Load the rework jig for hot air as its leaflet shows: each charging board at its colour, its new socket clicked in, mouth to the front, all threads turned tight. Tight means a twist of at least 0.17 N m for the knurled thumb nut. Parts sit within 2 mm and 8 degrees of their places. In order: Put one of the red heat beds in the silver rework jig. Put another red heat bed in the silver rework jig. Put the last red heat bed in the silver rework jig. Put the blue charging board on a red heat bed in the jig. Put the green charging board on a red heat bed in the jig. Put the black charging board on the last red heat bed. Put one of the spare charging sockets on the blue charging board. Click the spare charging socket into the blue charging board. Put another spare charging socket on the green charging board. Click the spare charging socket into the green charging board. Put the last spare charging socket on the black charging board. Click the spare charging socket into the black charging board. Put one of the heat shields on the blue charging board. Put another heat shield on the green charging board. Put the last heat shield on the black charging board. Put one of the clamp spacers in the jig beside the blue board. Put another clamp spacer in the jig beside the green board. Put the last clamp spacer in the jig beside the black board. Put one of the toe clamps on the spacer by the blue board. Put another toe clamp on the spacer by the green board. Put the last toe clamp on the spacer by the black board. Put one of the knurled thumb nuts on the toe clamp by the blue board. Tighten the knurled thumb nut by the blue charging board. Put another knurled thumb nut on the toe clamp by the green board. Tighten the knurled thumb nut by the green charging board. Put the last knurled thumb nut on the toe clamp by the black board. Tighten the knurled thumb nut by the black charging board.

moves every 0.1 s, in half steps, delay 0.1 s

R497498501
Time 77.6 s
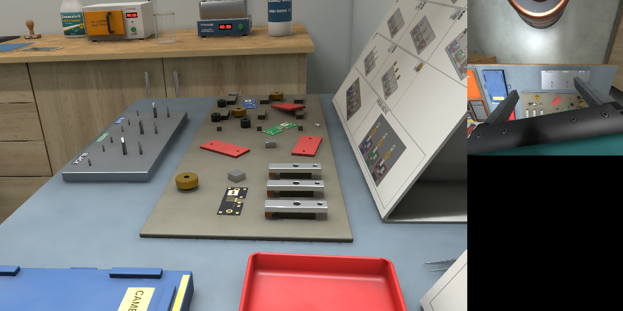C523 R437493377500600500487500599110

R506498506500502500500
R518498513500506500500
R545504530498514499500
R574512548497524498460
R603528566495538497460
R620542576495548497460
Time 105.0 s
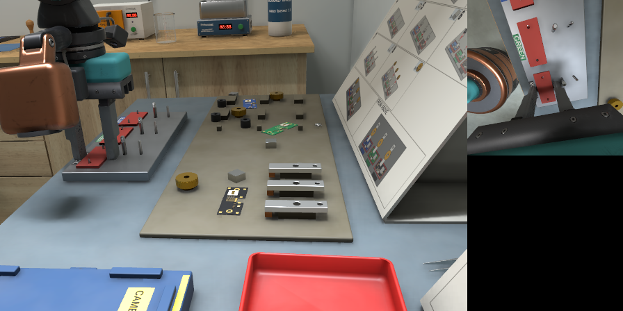C523 R453553381500600500599501490034

R511444516
R530452539500498500500
R552468565500498500495
R573486592500496500500
R588496608500496500495
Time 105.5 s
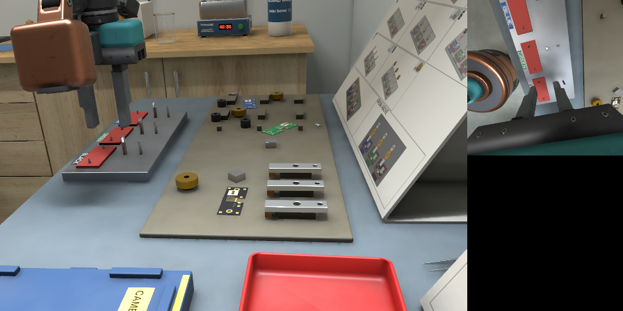C523 R459545388500600500600500491029

R595496617500494500495
R597498621501494498500
R597498621501494498495
R597498621501494498500
R597498621501494498496
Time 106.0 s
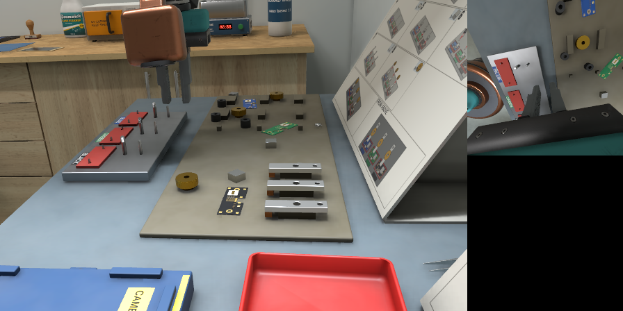C523 R479544413500600499600500495019

R597500621503494499500
R596506618503494499500
R591516612
R574530593501496498500
R556538570
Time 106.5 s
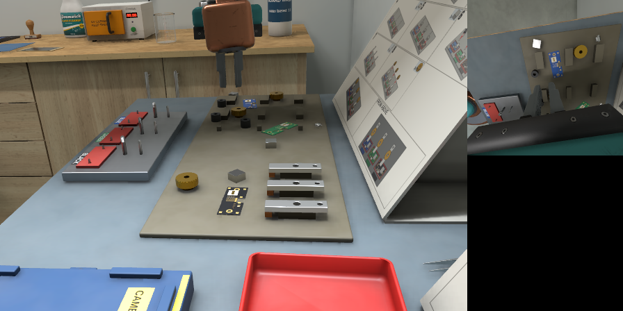C523 R500546438499600500600501499015

R531536540501498498500
R515526518
hold
R498504499
hold
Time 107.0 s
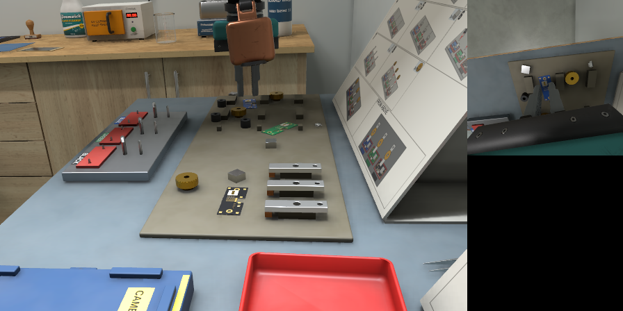C523 R506553445500600500600500500015

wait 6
R499496497
hold
hold
hold
R499498497
R499506497
R498512496
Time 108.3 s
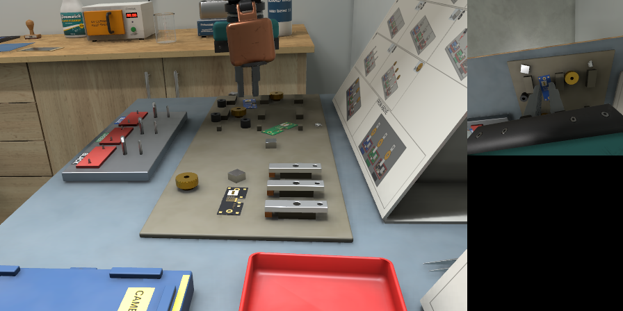C523 R506553445500600500600500500015

R497516498
R498514499
hold
hold
hold
